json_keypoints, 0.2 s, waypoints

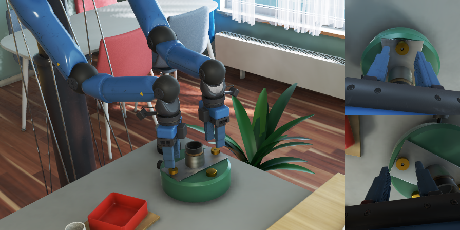R 622 -122 124, 0 1 -100, -47 88 0, 46. L 646 40 124, 0 0 -100, 96 -26 0, 46. Base. Camera 1571 -999 912, -65 61 -45, 71 70 -7
{"right": {"points": [621.9, -122.7, 243.8, 637.9, -151.2, 123.7, 606.5, -93.1, 123.9]}, "left": {"points": [645.9, 39.6, 244.1, 677.9, 30.8, 124.2, 614.2, 48.3, 124.0]}, "base": [0.0, 0.0, 0.000]}

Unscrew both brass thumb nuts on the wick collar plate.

{"right": {"points": [621.8, -122.9, 244.0, 637.8, -151.2, 123.8, 606.5, -93.0, 124.1]}, "left": {"points": [646.8, 39.8, 244.3, 678.6, 30.8, 124.3, 614.9, 48.2, 124.3]}}
